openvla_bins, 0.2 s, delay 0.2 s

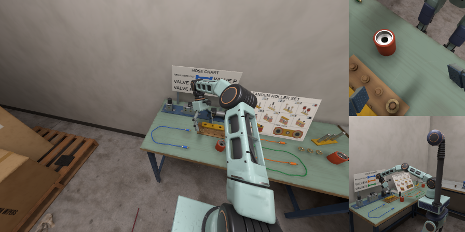R 202 73 777, 21 96 20, -77 29 -57, 138. Base. Head 14 45. Camera 717, 0 -71 -70

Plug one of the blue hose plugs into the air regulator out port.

102 121 140 131 114 101 255 128 128 128 128 128
